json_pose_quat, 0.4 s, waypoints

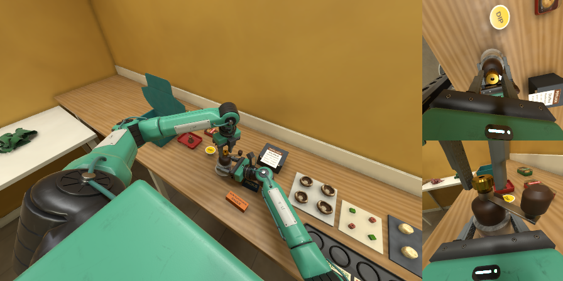R 544 289 58, -2 97 -25, 100 3 0, 73. L 545 284 142, 1 0 -100, 92 -39 1, 41. Base. Head 37 44. Camera 123 52 688, 57 42 -70, 60 -80 0
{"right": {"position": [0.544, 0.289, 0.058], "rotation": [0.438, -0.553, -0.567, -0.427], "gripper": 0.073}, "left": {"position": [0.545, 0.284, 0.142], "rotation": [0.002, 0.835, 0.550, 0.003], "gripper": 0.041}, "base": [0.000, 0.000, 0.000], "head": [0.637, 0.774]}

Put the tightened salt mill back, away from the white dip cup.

{"right": {"position": [0.544, 0.288, 0.059], "rotation": [0.436, -0.552, -0.567, -0.429], "gripper": 0.065}, "left": {"rotation": [0.002, 0.754, 0.657, 0.003], "gripper": 0.026}}
